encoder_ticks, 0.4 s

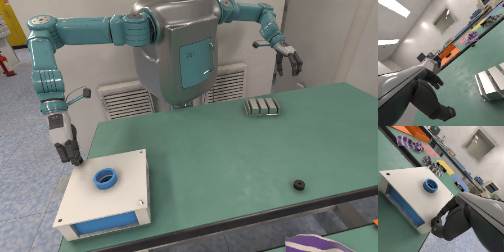R joints 89 131 -99 116 76 -36 20, 253 -619 107, 1 -1 -100, 89 -45 1, 12, tips 14 27 124, 17 65 126, 7 44 75. L joints 53 79 -61 139 25 -46 60, 461 239 132, 32 -11 -94, -88 33 -34, 61, tips 15 -9 125, 21 -85 125, 4 -85 125. Torso joints 265. Base. Camera 819 -666 503, -62 53 -57, 69 72 -8
3063,3536,918,3368,2913,1642,2271,12,14,27,124,17,65,126,7,44,75,2651,2946,1352,3629,2338,1528,2725,61,15,-9,125,21,-85,125,4,-85,125,265,0,0,2048

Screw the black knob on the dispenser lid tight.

3062,3536,919,3369,2912,1641,2273,20,12,23,124,18,70,126,7,44,74,2651,2945,1352,3629,2338,1528,2725,61,15,-9,125,21,-85,125,4,-85,125,265,0,0,2048
